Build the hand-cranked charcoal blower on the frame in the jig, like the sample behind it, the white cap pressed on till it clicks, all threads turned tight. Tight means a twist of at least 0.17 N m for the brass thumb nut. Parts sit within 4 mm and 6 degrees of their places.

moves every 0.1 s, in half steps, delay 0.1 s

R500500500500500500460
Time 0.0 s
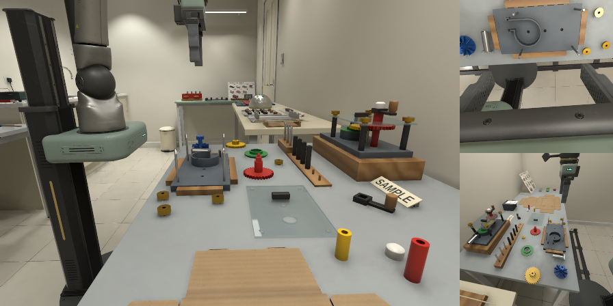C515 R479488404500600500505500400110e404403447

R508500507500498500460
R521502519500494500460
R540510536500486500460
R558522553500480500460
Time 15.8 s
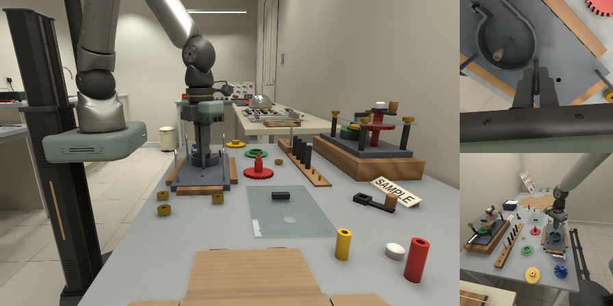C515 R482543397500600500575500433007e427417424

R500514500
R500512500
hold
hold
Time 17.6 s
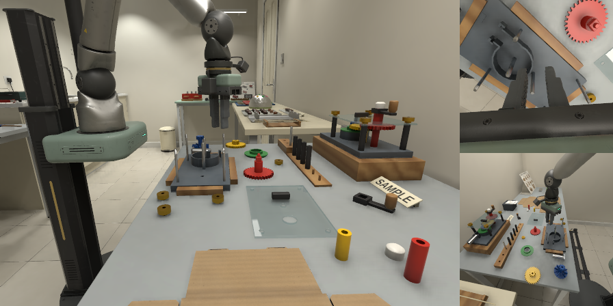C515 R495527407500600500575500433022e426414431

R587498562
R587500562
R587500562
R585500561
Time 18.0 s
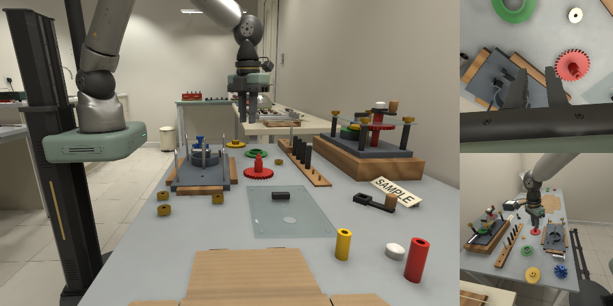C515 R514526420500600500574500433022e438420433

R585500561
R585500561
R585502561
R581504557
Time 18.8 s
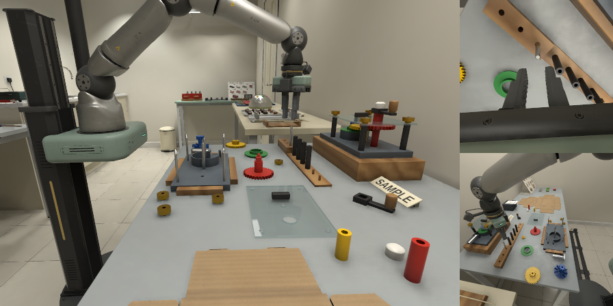C515 R549528445500600500575500433022e463440443

R505502503
hold
hold
R498514499
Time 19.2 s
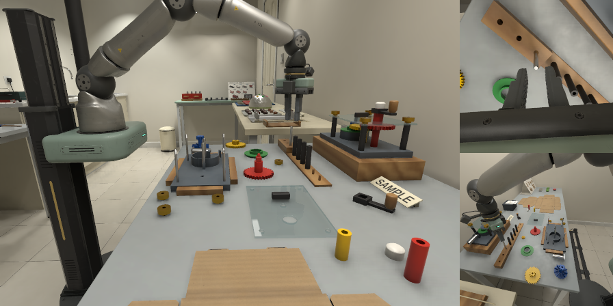C515 R550529447500600500574500433022e464442444

R497526501
R500536500
R500538500
R500540500
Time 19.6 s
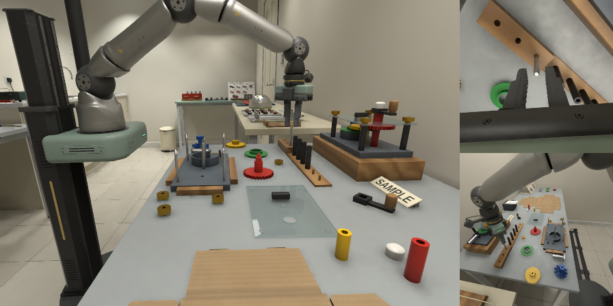C515 R550535447500600500574500433022e465444444

R500538500
R500532500
R498526499
hold
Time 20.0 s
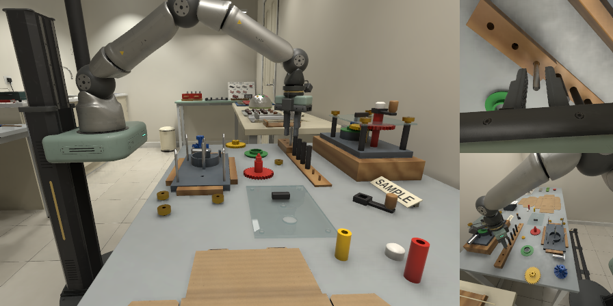C515 R550543447500600500574500433022e467447443

R500504500
R500500500
R500500500500500500478
R500500500
hold
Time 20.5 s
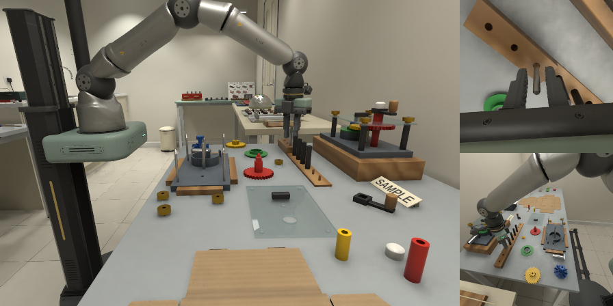C515 R550544447500600500574500433020e468447443

hold
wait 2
R500482500
R497462498
R482448483
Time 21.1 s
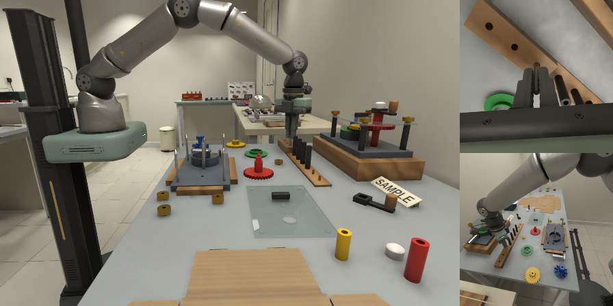C515 R550543447500600500574500433007e467447443

R462446465
R441462446
R425486433
R420498426
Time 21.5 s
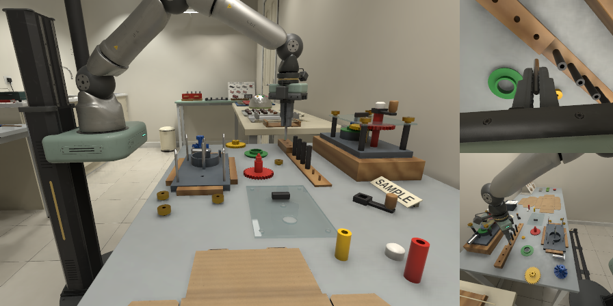C515 R542532439501600500574500433007e459437440

R419500427
R419502427
R420502426
R420500426
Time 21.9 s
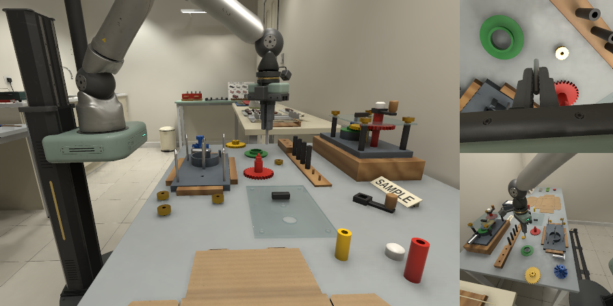C515 R524532423501600500574500433007e447427433

R419500427
R419502427
R419502427
R419502427
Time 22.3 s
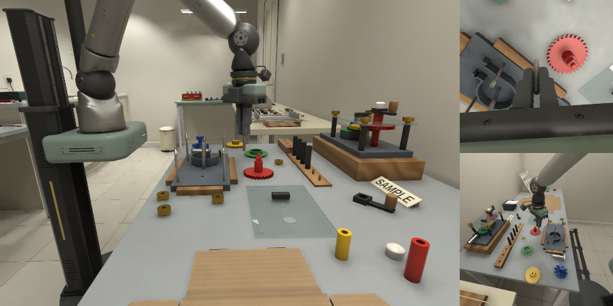C515 R506533407501600500574500433007e436420427

R419504427
R426512431
R436522439
R454528458
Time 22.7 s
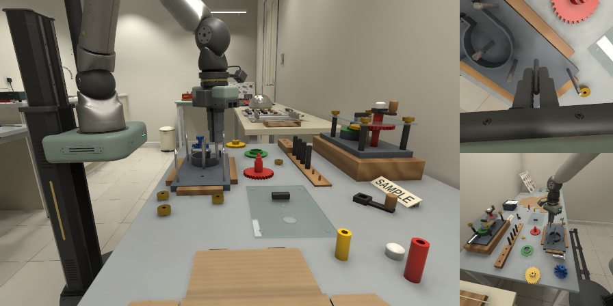C515 R489534391501600500575500433007e427417422

R474528476
R491516491
hold
hold
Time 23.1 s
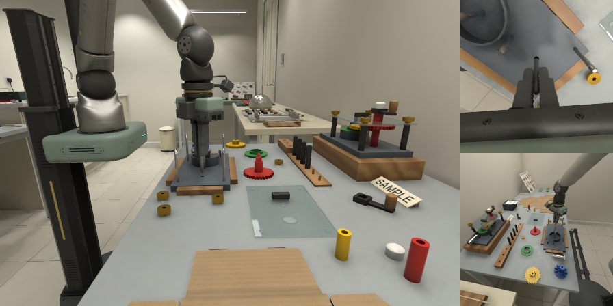C515 R482539384500600500575500433007e425418418

hold
R500506500
R499512502
R499514502
R500514500
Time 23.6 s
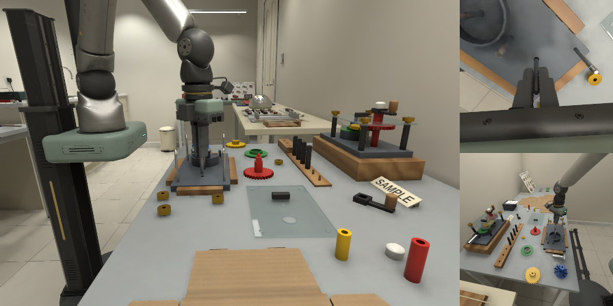C515 R482541385500600500574500433007e426419418

R500512500
R502512501
R502512501
R500512500
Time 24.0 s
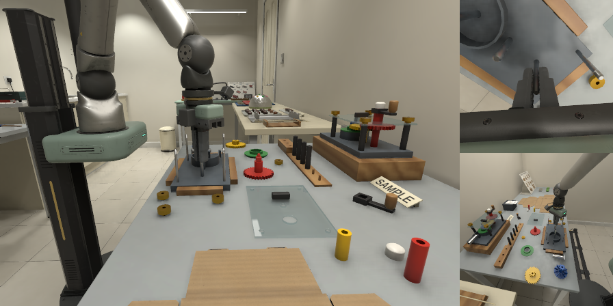C515 R482544385500600500574500433007e427420417

R500508500
hold
hold
hold
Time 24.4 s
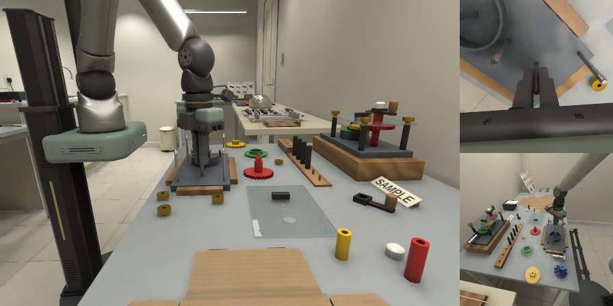C515 R482545385500600500574500433007e428421416

hold
R499502502500500500511
hold
R500500500
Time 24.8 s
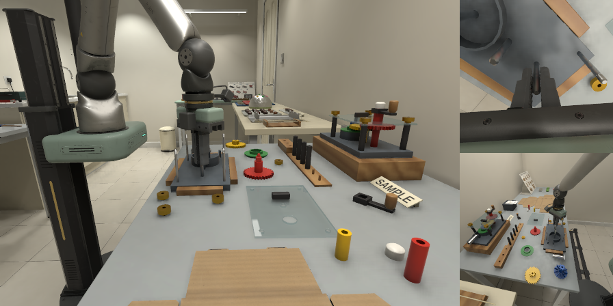C515 R482545385500600500574500433018e428421416

R500488500
R500470500
R502444501
R507422504500500500510
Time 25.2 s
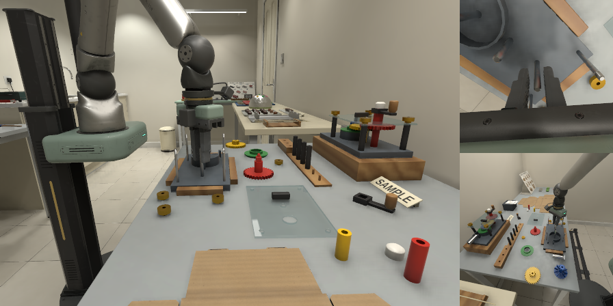C515 R482542385500600500574500433018e427419417

R531432522
R561462546
R582486558
R585498561
